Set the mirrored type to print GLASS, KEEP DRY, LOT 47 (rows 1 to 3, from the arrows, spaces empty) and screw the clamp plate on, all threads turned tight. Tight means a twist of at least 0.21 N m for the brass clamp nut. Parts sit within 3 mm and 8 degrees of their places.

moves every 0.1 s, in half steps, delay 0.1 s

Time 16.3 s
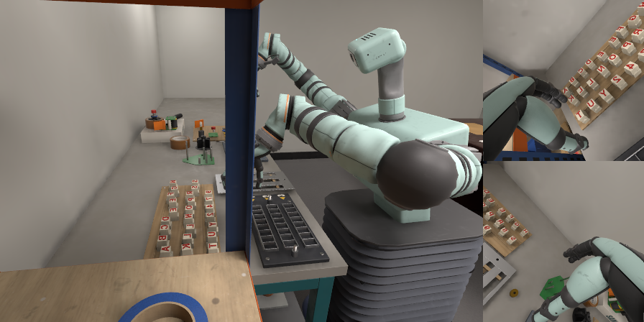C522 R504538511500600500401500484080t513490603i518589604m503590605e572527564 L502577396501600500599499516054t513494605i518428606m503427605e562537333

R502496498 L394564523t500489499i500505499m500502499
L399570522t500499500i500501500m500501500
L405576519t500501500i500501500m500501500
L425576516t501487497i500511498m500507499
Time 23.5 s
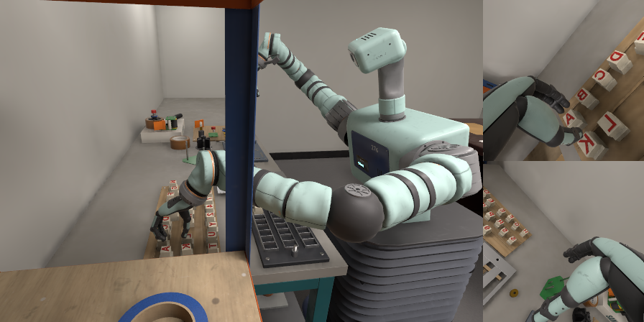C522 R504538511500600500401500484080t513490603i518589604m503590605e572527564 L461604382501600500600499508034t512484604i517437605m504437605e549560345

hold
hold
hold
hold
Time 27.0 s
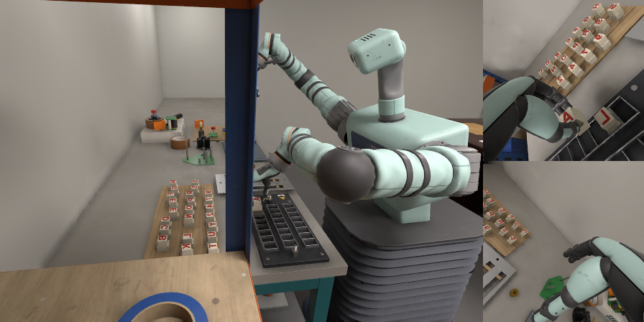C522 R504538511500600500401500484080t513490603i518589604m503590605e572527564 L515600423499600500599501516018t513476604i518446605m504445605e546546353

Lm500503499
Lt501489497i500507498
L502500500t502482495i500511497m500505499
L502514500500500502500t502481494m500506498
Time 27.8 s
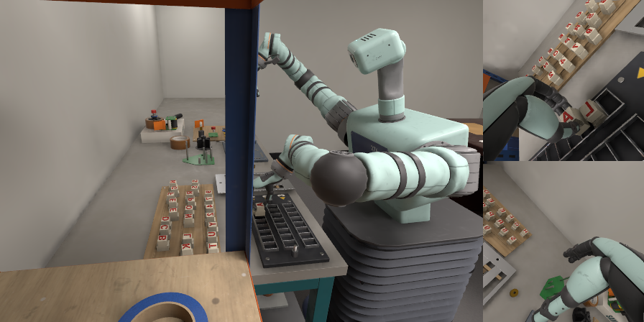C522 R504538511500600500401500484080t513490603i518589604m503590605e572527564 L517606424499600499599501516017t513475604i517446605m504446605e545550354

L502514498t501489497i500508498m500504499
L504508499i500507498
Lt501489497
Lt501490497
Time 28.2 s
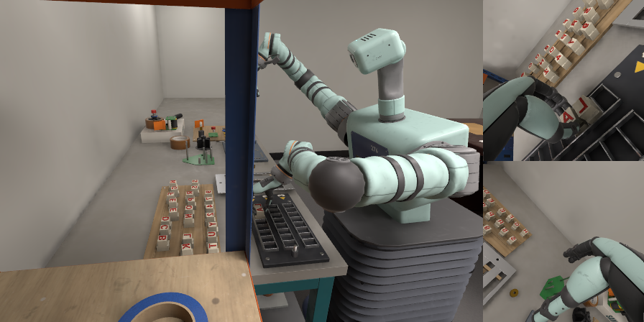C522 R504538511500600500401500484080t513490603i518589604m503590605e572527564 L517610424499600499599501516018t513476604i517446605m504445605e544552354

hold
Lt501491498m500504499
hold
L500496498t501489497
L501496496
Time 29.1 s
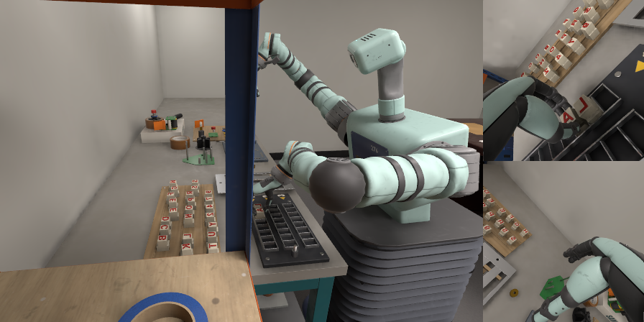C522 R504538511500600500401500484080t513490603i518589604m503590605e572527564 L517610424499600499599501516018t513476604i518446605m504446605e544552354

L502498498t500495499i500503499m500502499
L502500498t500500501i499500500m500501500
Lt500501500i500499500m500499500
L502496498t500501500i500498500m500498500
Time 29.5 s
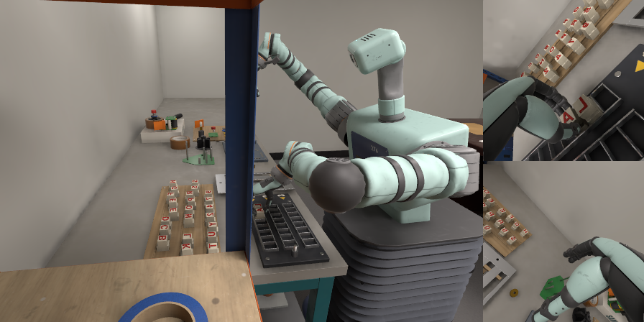C522 R504538511500600500401500484080t513490603i518589604m503590605e572527564 L517610424499600499599501516019t513478605i517446605m504446605e544553354

L502490498t500502499i500498500m500497500
L502482498t500503500i500497500m500497500
L502472498t500506500i500494500m500493500
L504462499t500505500i500494500
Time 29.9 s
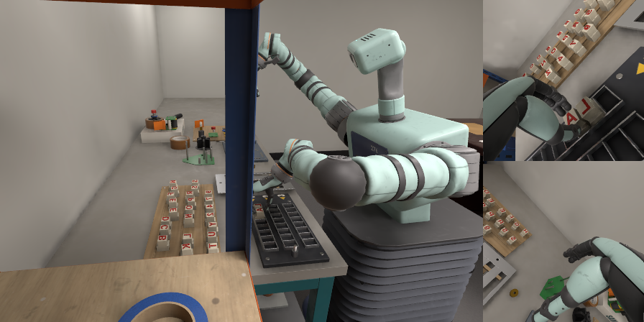C522 R504538511500600500401500484080t513490603i518589604m503590605e572527564 L517608424499600499599501516025t513480604i517443605m504442606e544551354

L482464481500498500500
L444476448500496500500
L419486424500496500500
L411492416500496500500
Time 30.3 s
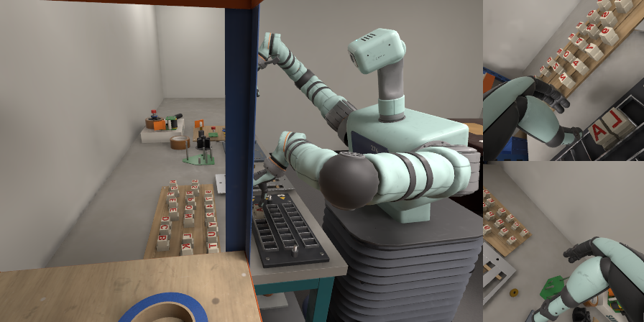C522 R504538511500600500401500484080t513490603i518589604m503590605e572527564 L509602417499600499598501517034t513484604i517438605m504437605e547548349

L409496415500494500500
L410498418500494500500
L412498420
L412500420502496502500
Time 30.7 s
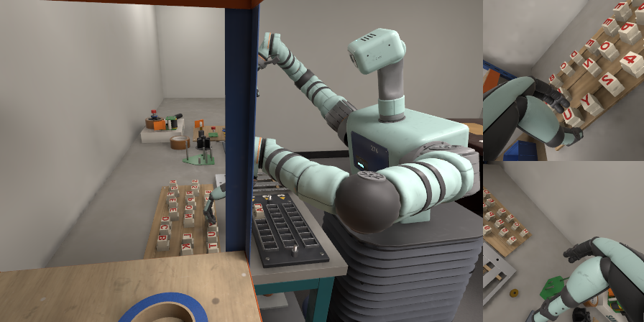C522 R504538511500600500401500484080t513490603i518589604m503590605e572527564 L488602399501600499598499521034t513484604i517437605m504437605e552553341

L419508424502494502500
L431518435
L453518456500498502500
L482508481
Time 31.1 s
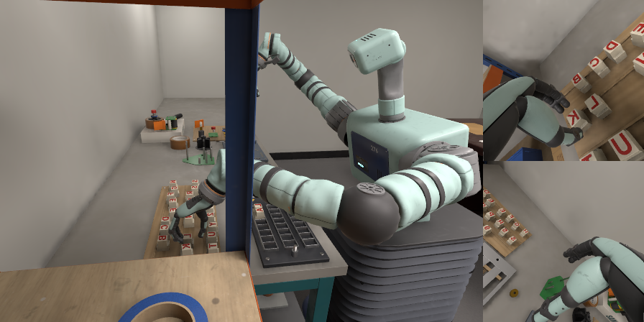C522 R504538511500600500401500484080t513490603i518589604m503590605e572527564 L472605383501600500597499524034t513484604i517437605m504437605e552557340

hold
hold
hold
hold
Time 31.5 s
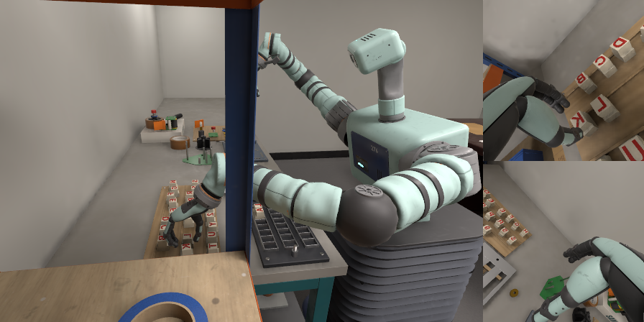C522 R504538511500600500401500484080t513490603i518589604m503590605e572527564 L470605382500600500597500524034t513484604i517437605m504437605e552559340

hold
L502498500
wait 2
L502496500
hold
L502500498500498500500t500497500i500502500m500503500
L502512500500496500500t500495500i500504500m500505500
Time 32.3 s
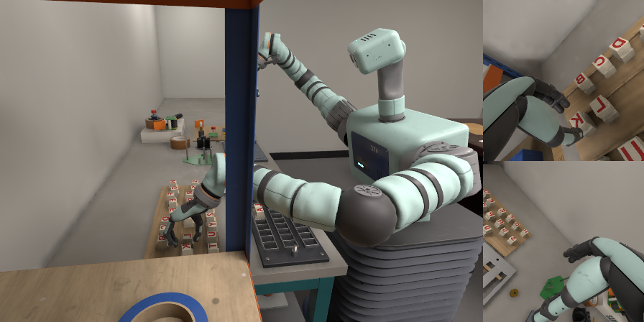C522 R504538511500600500401500484080t513490603i518589604m503590605e572527564 L470605383500600500597500524034t513484604i517437605m504437605e552559341

L502524500500494500500i500504500m500505500
L504524501t500496500i500504500m500506500
L504516501t500496500i500504500m500505500
L502506498i500504500
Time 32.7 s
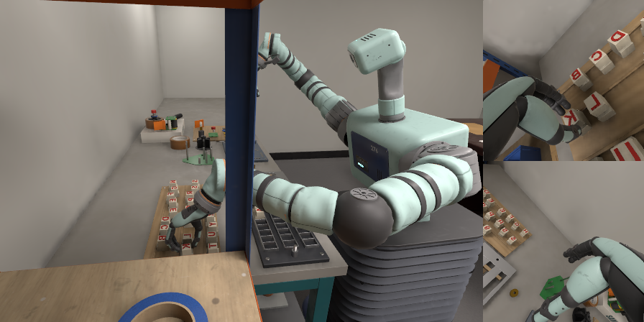C522 R504538511500600500401500484080t513490603i518589604m503590605e572527564 L470610383500600500596500527025t513479604i517441605m504442606e551561341

L502496498t500501500i501500500m500501499
L502482498t501487496i500508498m500505498
L502466498t503473490i499516494m500510496
L502452498t504467485i499521492m500512495
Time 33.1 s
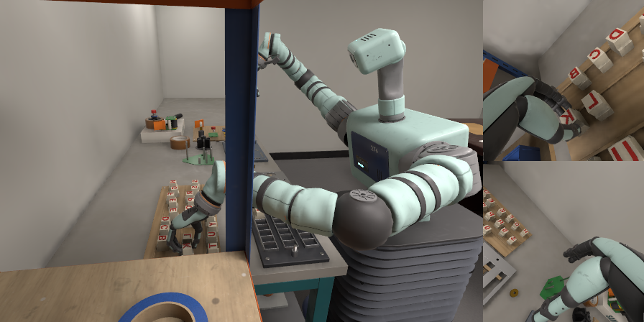C522 R504538511500600500401500484080t513490603i518589604m503590605e572527564 L470610383500600500596500527020t513477604i518445605m504445605e551561341

L507446504t503471487i499519492
L532454530500502500500t502473488
L561468557500504500500t502476490i499516494m500511496
L578482571500504500500t501480493i501514496m500509497
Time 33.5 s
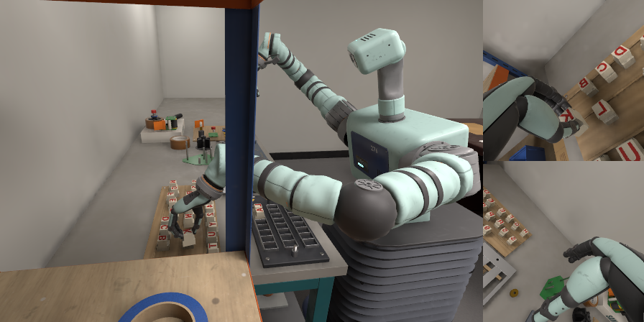C522 R504538511500600500401500484080t513490603i518589604m503590605e572527564 L473600386500600500596500527016t513474604i517446605m503446605e551556341

L583490576500504498500t500484495i501511497m501507498
L585494579500506498500t500488496i501509498m501505498e490478518
L586498579t499491497i500506498m501504498
L586498579500504498500t499494498i500504499m500503499
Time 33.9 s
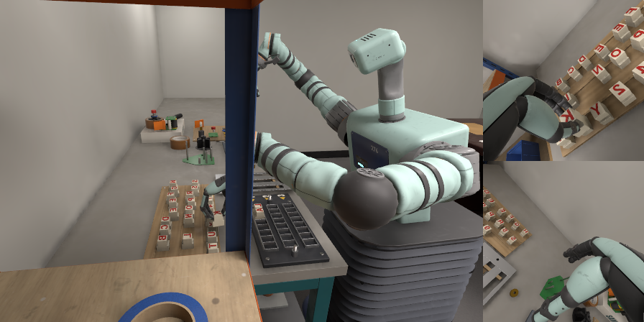C522 R504538511500600500401500484080t513490603i518589604m503590605e572527564 L490598402500600500597500523017t513475604i518446605m504446605e551551342

L585498579500506498500t499495499i500503499
L585498579t500492498i499504499m500504499
L586498579500504498500t501487497i499507498m500506498
L586500579500506498500
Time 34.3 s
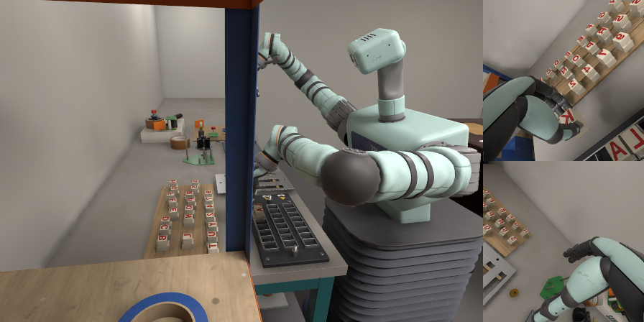C522 R504538511500600500401500484080t513490603i518589604m503590605e572527564 L508598419500600500598500520018t512477604i518446605m504446605e546546351

L583504575t501486496i500508498m500506498
L570510561500504500500t501487496
L553512547t501488497i500507498
L529508525t501489497i500506498
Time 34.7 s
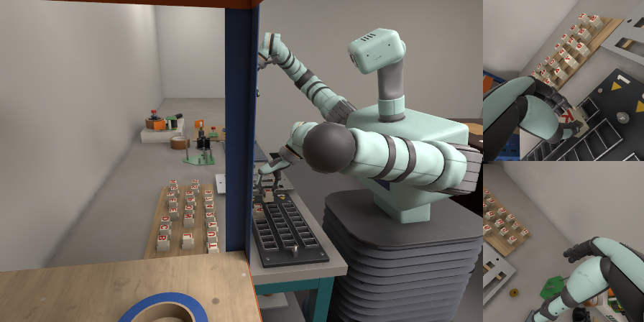C522 R504538511500600500401500484080t513490603i518589604m503590605e572527564 L525599436500600499599501517017t512476604i518446605m503446605e542539367

Lt501490497i500505498m500505498
Lt501491498
Li500504499
Lt501490498i499505499
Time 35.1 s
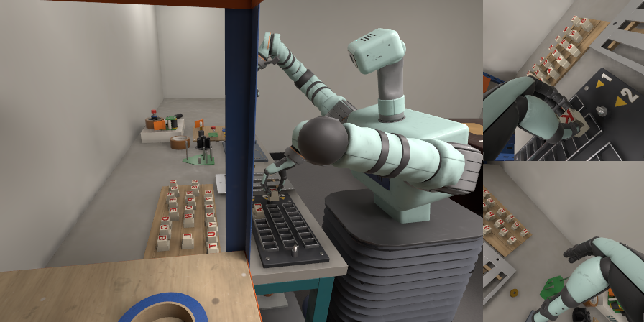C522 R504538511500600500401500484080t513490603i518589604m503590605e572527564 L528601439500600499599500516018t513476604i518446605m503446605e541538371

Lt501488497i499506499
L502506498504504501500
L502522498510506502500t500490497i500506498e495546476
L501528496511506505500t500492498i500504499m500504499
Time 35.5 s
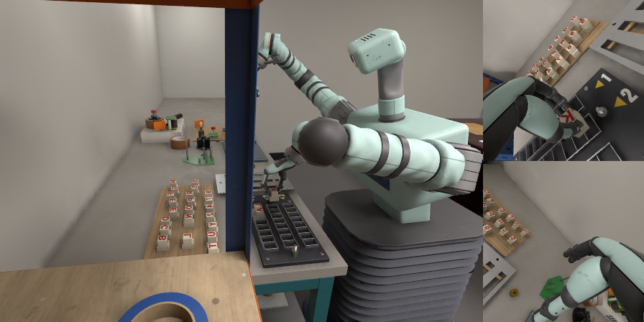C522 R504538511500600500401500484080t513490603i518589604m503590605e572527564 L528602439500600501599500515018t513476604i517446605m503446605e541540370

L503526497t500493498i500503499
L502520498t500494498
L502516500
L502512500m501503499
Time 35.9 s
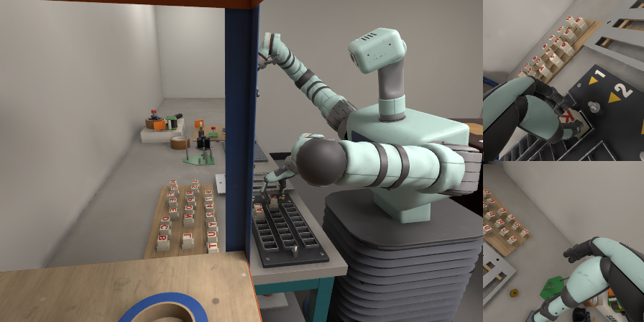C522 R504538511500600500401500484080t513490603i518589604m503590605e572527564 L528608439498600506599501513018t513477604i517446605m503446605e541547368

Lt500491498i500504499m501504499
Lt500489497i500506498m500505498
Lt500487497i500507498m500505498
hold
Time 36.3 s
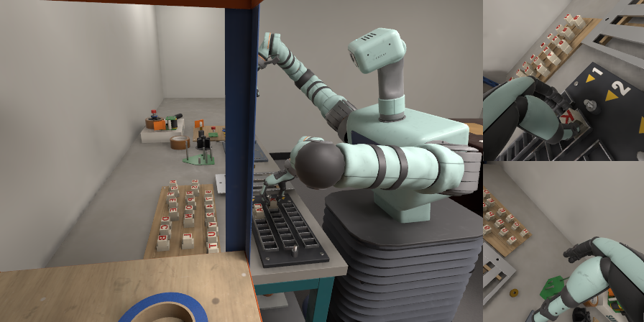C522 R504538511500600500401500484080t513490603i518589604m503590605e572527564 L528610439498600506599501513018t513477604i517446605m504446606e540549368

Lt501488497i500506498
hold
L503496497t501489497i500505498
Lt500490498i500505499
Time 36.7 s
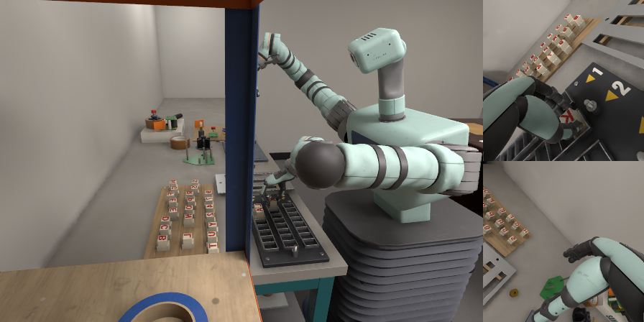C522 R504538511500600500401500484080t513490603i518589604m503590605e572527564 L528610439498600506599501513017t513476604i518446605m503447605e540549368

hold
Lt500489497
Lt500490497
Lt500493498i500503499m500503499
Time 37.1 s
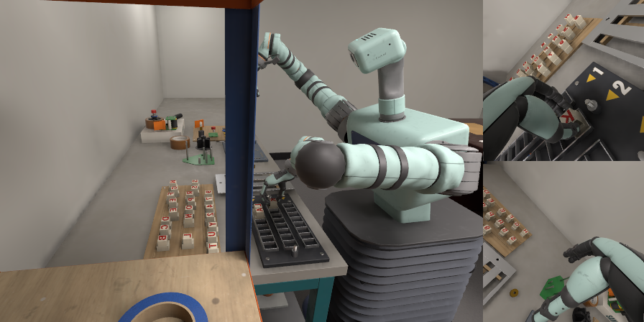C522 R504538511500600500401500484080t513490603i518589604m503590605e572527564 L528609439498600506599501513018t513477605i518446605m503447605e540549368

L502498498t500498500i500501500m500501500
L502500498t500501500i500499500m500499500
L502498498t500501500i500499500m500499500
L502492498t500502500i500498500m500498500
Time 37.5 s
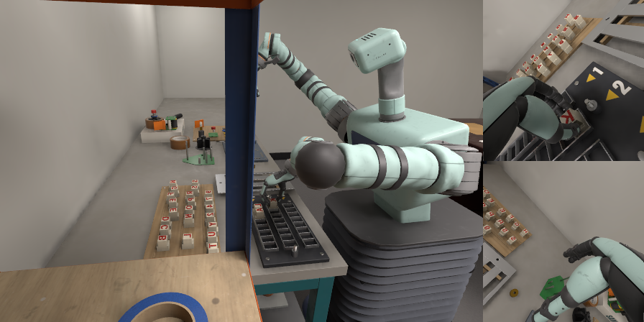C522 R504538511500600500401500484080t513490603i518589604m503590605e572527564 L528610439498600506599501513019t512478605i518446605m503446606e540549368

L502486498t500502500i500497500m500497500
L502478498t500505500i500494500m500493500
L504468499t500505500i500494500m500493500
L495462497
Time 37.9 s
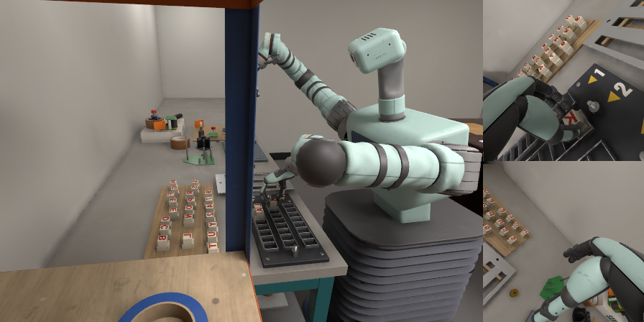C522 R504538511500600500401500484080t513490603i518589604m503590605e572527564 L528607439498600506599501513025t512480605i518442605m503442606e541547368

L449468480498500500500
L402482463498498502500e508530455
L379492454498498502500e508546457
L375496453498498502500
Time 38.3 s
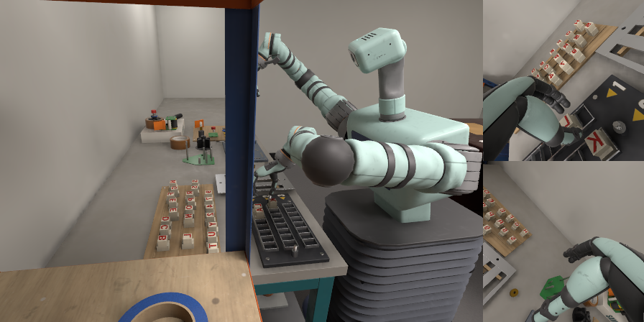C522 R504538511500600500401500484080t513490603i518589604m503590605e572527564 L517601435498600504599501513034t512484605i518438605m503437606e542547362

L375498455
L377498455497500503500
L375498455497498505500
L375498453
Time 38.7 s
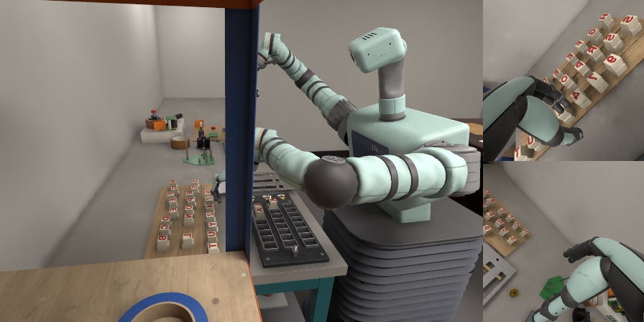C522 R504538511500600500401500484080t513490603i518589604m503590605e572527564 L489601425498600502599501514034t512484605i518438605m503437606e543554358

L375498453497498503500
L379504456
L396512462499500506500
L419520469499500506500
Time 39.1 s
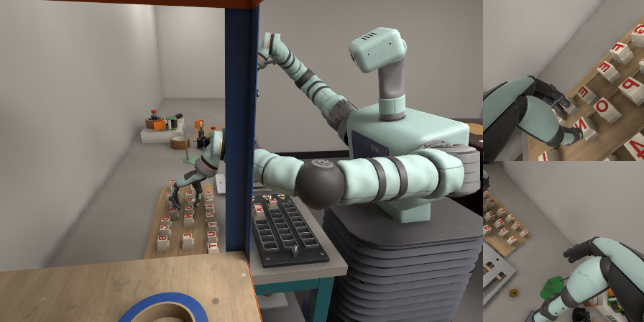C522 R504538511500600500401500484080t513490603i518589604m503590605e572527564 L461602415498600500599502515034t512484605i518438605m503437606e540558367

L453514481
hold
hold
hold
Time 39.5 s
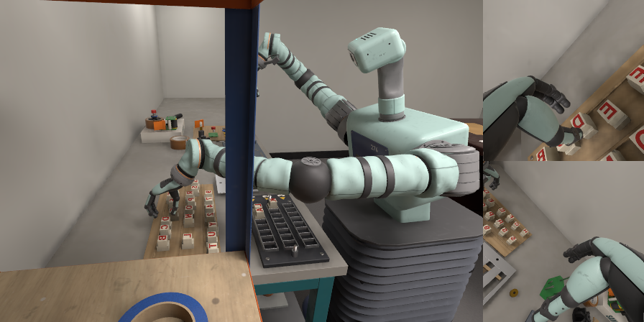C522 R504538511500600500401500484080t513490603i518589604m503590605e572527564 L450605411496600500599504515034t512484605i518438605m503437606e539561375

hold
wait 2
L504498499
hold
hold
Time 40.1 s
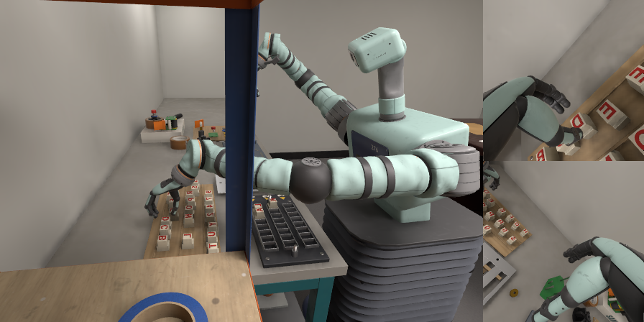C522 R504538511500600500401500484080t513490603i518589604m503590605e572527564 L450605411496600500599504515034t512484605i518438605m503437606e539561375

L504496499
hold
L504504499t500494500i500505500m500506499
L506520499500504500500
L506526499500506500500t500494500m500506500
L504518499t500495500i500505500m500505500
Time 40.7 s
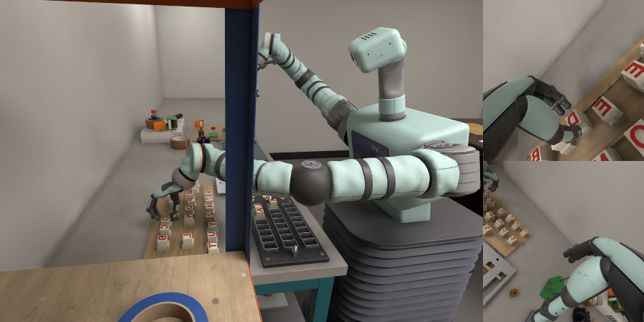C522 R504538511500600500401500484080t513490603i518589604m503590605e572527564 L450608412496600500599504514025t512479605i518442605m503442605e539562375

L504510499t501491498i499506499m500502499
Lt500499500i500502500m500502500
L504490499t501492498i500505499m500503499
L503474497t502483494i500512496m500507498
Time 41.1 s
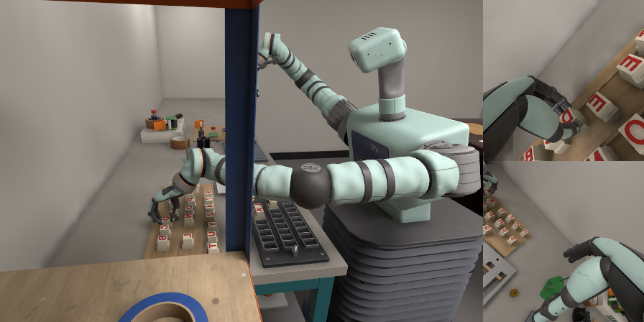C522 R504538511500600500401500484080t513490603i518589604m503590605e572527564 L450611412496600500599504513020t512476604i518444605m503444605e539564375

L503458497t503475490i499516494m500509497
L504446499t502479492i499514495m500508497
L527448498t502481493i499513496e502470474
L569460495t501483494i499512496
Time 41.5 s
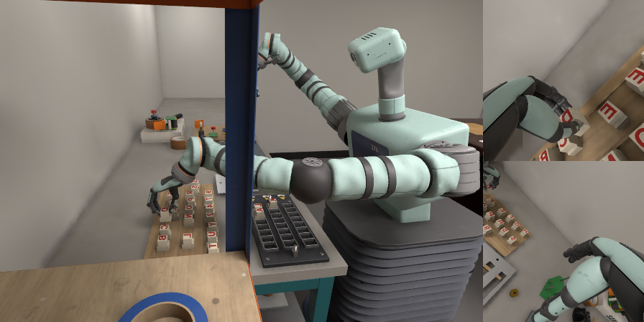C522 R504538511500600500401500484080t513490603i518589604m503590605e572527564 L451602412496600500599504513017t513475604i518446605m503446605e539560374

L603476491500498500500t501485495i500510497m501506498
L618486488t501488496i500509497m501505498
L621494491t501490497i500507498m501504499
L621496493t500491498m500504499
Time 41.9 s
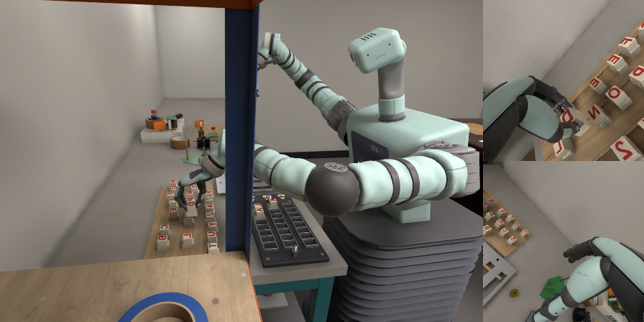C522 R504538511500600500401500484080t513490603i518589604m503590605e572527564 L472598410494600500599506514017t513475604i518446605m504446605e544556356

L621498493498498498500i499506499e529476447
L621500491t501488497i500507498
L621498491t501488497
L621498491501498496500t501490497i500505498
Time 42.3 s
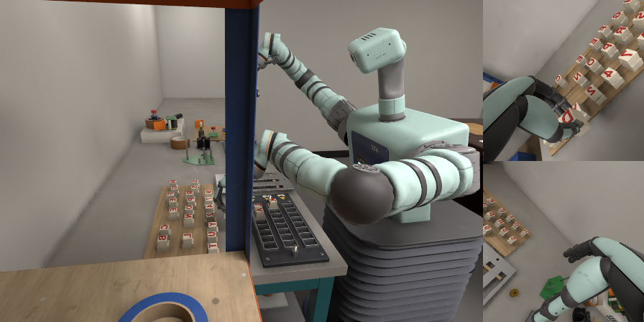C522 R504538511500600500401500484080t513490603i518589604m503590605e572527564 L498598409494600499599506514018t512476604i518446605m503446605e550551343

L621500491t501492498i499504499m500503499
L621502491t501493498
L600504492t500492498
L563504496498498498500i500505499
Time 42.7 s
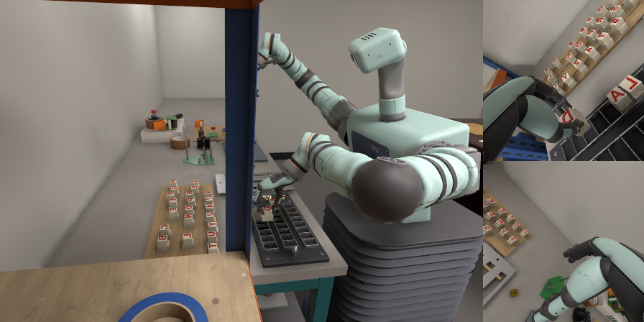C522 R504538511500600500401500484080t513490603i518589604m503590605e572527564 L523598407494600500599506515018t513476604i517445605m503446605e555545337

L537506498t500491498
L529506500e496512501
L532510505498502498500e488606499
L525506500500500498500e496690499
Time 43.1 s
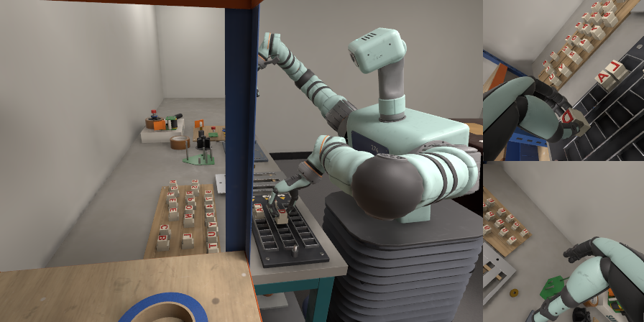C522 R504538511500600500401500484080t513490603i518589604m503590605e572527564 L531600407495600499599505515018t512476604i518445605m503445605e555544337

L510500492502498500500t500493498e508646500
L504498493i500504499e508558500
Lt500494499
L504498501
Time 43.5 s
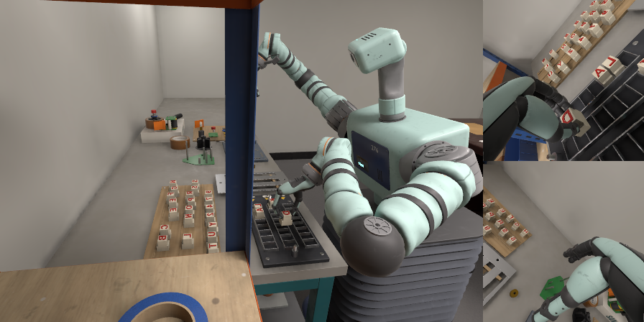C522 R504538511500600500401500484080t513490603i518589604m503590605e572527564 L533601407495600499599505516018t512476604i518445605m503445605e555570337

L502502500t500493498
L502516500500502502500e509554506
L502528500499504504500t500494498i500503499m500502499e514578509
L502528498t500495499e515558506
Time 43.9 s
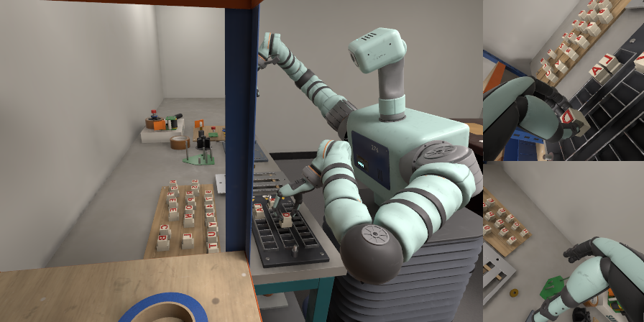C522 R504538511500600500401500484080t513490603i518589604m503590605e572527564 L533603407495600499599505515018t512476604i518445605m503445605e556575338

L504522499t501492498i500504499m500503499e512530501
L504518501t501489497i499507498m500504498e508516500
L504514501t501487496m500505498e506512499
L502506500i499508497
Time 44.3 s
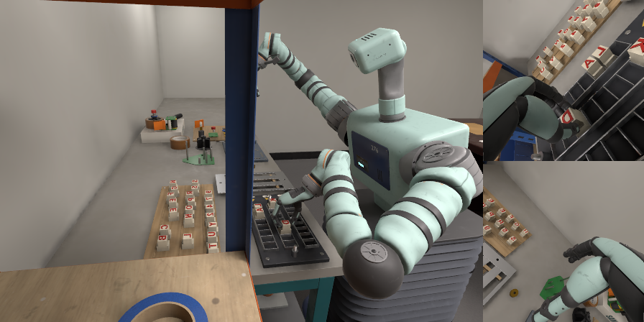C522 R504538511500600500401500484080t513490603i518589604m503590605e572527564 L533609407494600499599506514018t512476604i518446605m503446605e558582338

Lt501487496
Lt501486496i500509497
L502496498t501485495m501506498
Lt502483495i500510497
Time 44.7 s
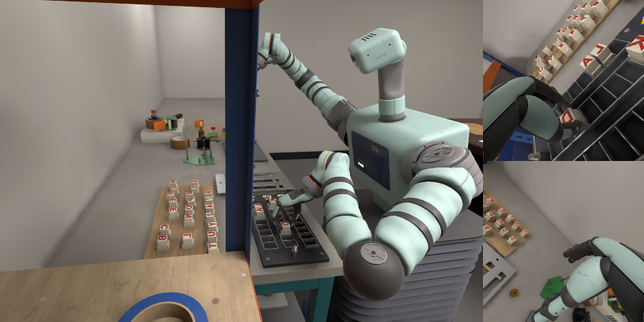C522 R504538511500600500401500484080t513490603i518589604m503590605e572527564 L533610407494600499599506514017t512476604i517446605m503446605e559583338

Lt501488497i500507498m500504499
L502500498t500497499i500502499m500501499
Lt500501500i500499500m499500500e498492498
L504498501t500502500i500499500m500499500
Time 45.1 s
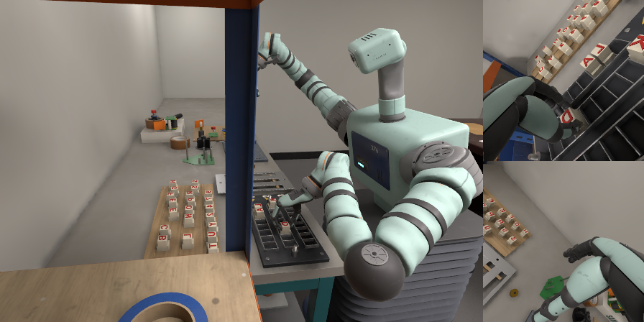C522 R504538511500600500401500484080t513490603i518589604m503590605e572527564 L533610407494600499599506514018t512476604i518445605m503445605e559583338

L504492501t500502500i500498500m500498500e497480497
L502486498t500503500i500498500m500497500
L502476498t500506500i500494500m500494500e496488501
L504466501m500494500e495516511
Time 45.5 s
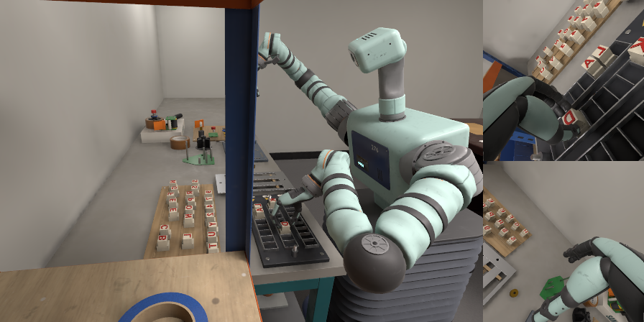C522 R504538511500600500401500484080t513490603i518589604m503590605e572527564 L533608407494600499599506514024t512479604i518443605m503443605e558579337

L490462498t501504500e500534516
L443472487500500498500e510540509
L399484477501500496500e512534503
L378492470e507536514
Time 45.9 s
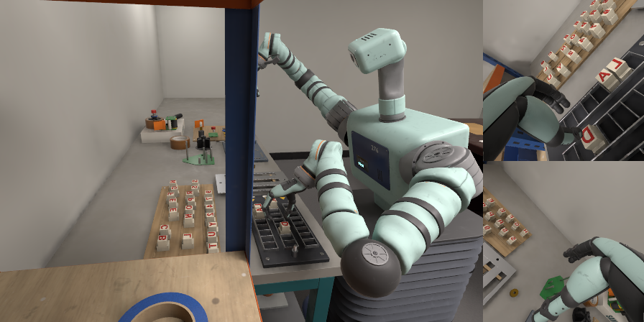C522 R504538511500600500401500484080t513490603i518589604m503590605e572527564 L525602405496600499599504514033t513483604i518438605m503437605e558583339

L373496471500498500500e500540529
L373498471500498500500
L375498471500498500500
L375500471500498500500
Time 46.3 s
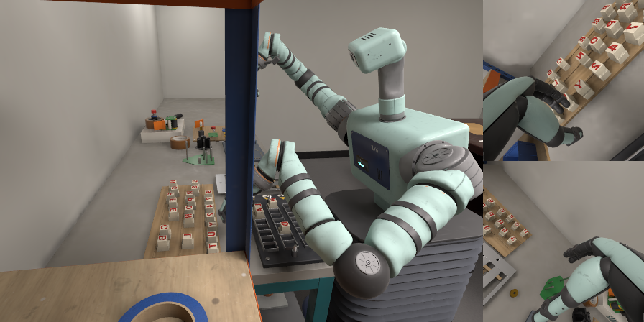C522 R504538511500600500401500484080t513490603i518589604m503590605e572527564 L497602399499600499599501515033t513483604i518438605m503437605e557589344

L380502470500500500500i500499500
L395512474
L419518479502498502500
L458512488
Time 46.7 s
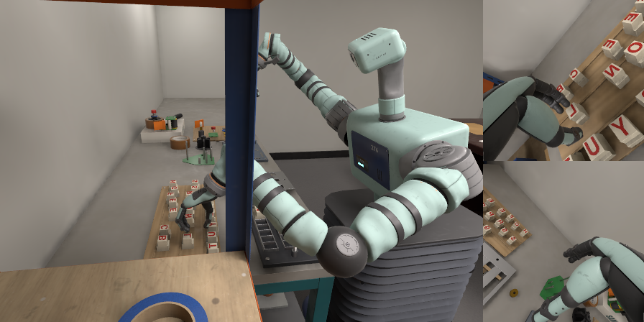C522 R504538511500600500401500484080t513490603i518589604m503590605e572527564 L473604394502600500599498516034t513483604i518437605m503437605e551586352

L489502495499500504500
hold
hold
hold
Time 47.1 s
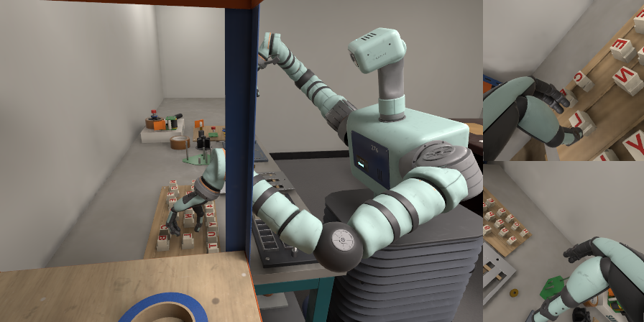C522 R504538511500600500401500484080t513490603i518589604m503590605e572527564 L469605393501600500599500516034t513484604i518437605m503437605e550585354

hold
L500496500
hold
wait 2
Le496482489
